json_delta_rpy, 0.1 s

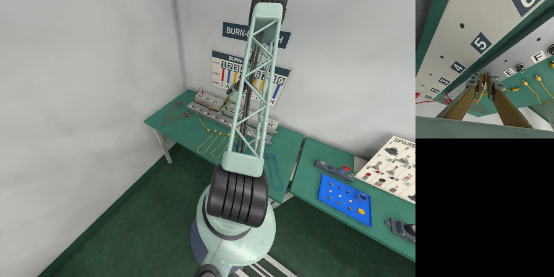R 460 -685 870, 40 29 -87, -61 79 -2, 12. Base. Camera 23 148 1648, 36 -52 -78, -82 -57 0

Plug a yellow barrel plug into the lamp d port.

{"arm": {"position": {"x": -0.1, "y": 0.0, "z": -2.1}, "grip": 0.00}}
